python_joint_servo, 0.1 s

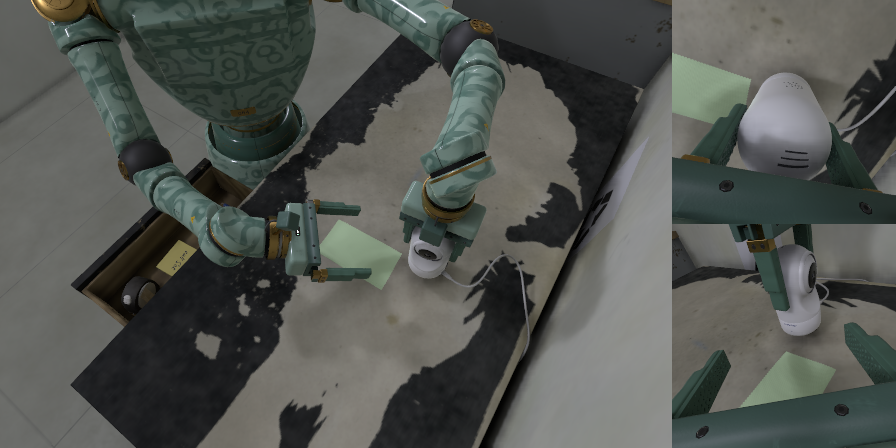R joints 65 -9 -35 64 -121 69 -76, 615 185 844, 7 95 -29, 100 -7 1, 110. L joints 99 40 -70 72 123 -126 37, 646 303 845, 0 1 -100, 61 79 1, 70. Torso joints 159. Camera 940 111 1464, -51 6 -86, 18 98 -4
right.servo_j([1.135, -0.150, -0.618, 1.125, -2.118, 1.206, -1.325])
right.gripper.move(0.110)
left.servo_j([1.720, 0.691, -1.218, 1.261, 2.146, -2.208, 0.646])
left.gripper.move(0.070)
torso.move(0.159)

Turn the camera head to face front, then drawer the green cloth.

right.servo_j([1.134, -0.150, -0.619, 1.127, -2.119, 1.206, -1.323])
left.servo_j([1.730, 0.702, -1.257, 1.397, 2.186, -2.190, 0.797])
left.gripper.move(0.060)
